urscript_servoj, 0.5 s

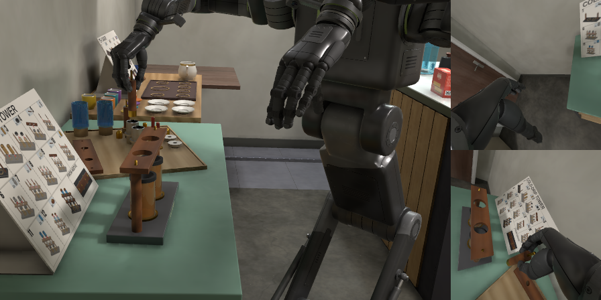R joints 65 95 -69 123 71 -53 33, 384 -410 272, 0 0 -100, 100 3 0, 14, tips 16 30 124, 24 59 125, 7 59 125, -10 42 56, -22 42 51. L joints 114 49 -110 109 71 -66 66, 511 199 345, 0 0 -100, -100 0 0, 96, tips 15 12 123, 21 -106 124, 4 -106 125, -13 -107 122, -28 -104 102. Torso joints 378. Base. Camera 1139 633 528, -70 -65 -31, -69 72 4
servoj([1.1363, 1.6604, -1.2007, 2.1404, 1.2307, -0.9279, 0.5791]) # right
rq_move(219) # right
set_thumb([0.016, 0.030, 0.124]) # right
set_index([0.024, 0.059, 0.125]) # right
set_middle([0.007, 0.059, 0.125]) # right
set_ring([-0.010, 0.042, 0.056]) # right
set_little([-0.022, 0.042, 0.051]) # right
servoj([1.9903, 0.8476, -1.9140, 1.8991, 1.2346, -1.1445, 1.1528]) # left
rq_move(0) # left
set_thumb([0.015, 0.012, 0.123]) # left
set_index([0.021, -0.106, 0.124]) # left
set_middle([0.004, -0.106, 0.125]) # left
set_ring([-0.013, -0.107, 0.122]) # left
set_little([-0.028, -0.104, 0.102]) # left
set_torso([0.378])
set_base([0.000, 0.000, 0.0000])

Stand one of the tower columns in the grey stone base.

servoj([1.2828, 1.2523, -1.2095, 2.0738, 1.0696, -1.2259, 0.8248]) # right
rq_move(255) # right
set_thumb([0.018, 0.050, 0.117]) # right
set_index([0.022, 0.048, 0.121]) # right
set_middle([0.006, 0.049, 0.121]) # right
set_ring([-0.011, 0.043, 0.056]) # right
set_little([-0.021, 0.041, 0.051]) # right
servoj([1.9978, 0.8484, -1.9102, 1.8975, 1.2446, -1.1495, 1.1464]) # left
set_torso([0.374])
set_base([0.000, 0.000, -0.0001])
